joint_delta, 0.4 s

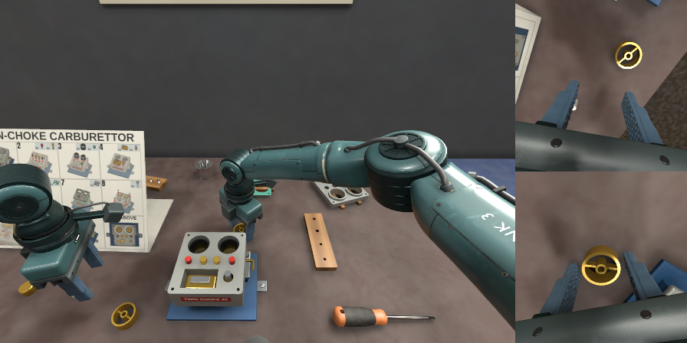R joints 89 -4 -115 58 103 -68 107, 519 42 21, 1 1 -100, -73 -68 -1, 54. L joints 97 77 -105 128 86 -82 -26, 341 307 106, 0 0 -100, -97 -23 0, 54. Torso joints 376. Base. Head 0 37. Camera 116 0 518, 80 0 -60, 0 -100 0

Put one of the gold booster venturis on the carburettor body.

R500500500500500500500477 B500500500
